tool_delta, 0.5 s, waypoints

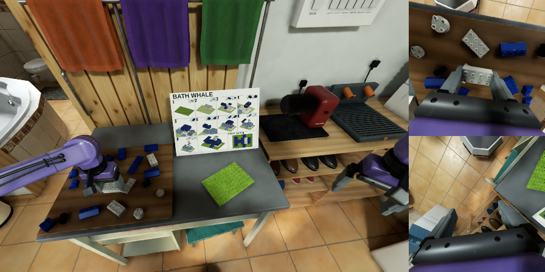R 398 402 190, 0 100 0, -82 0 57, 94. L -342 557 300, 0 100 0, -100 0 -9, 62. Base. Camera 640, 0 70 71, 100 0 0

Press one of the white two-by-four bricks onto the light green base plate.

R499500500500500500500 L481296490501500472490 B500500500
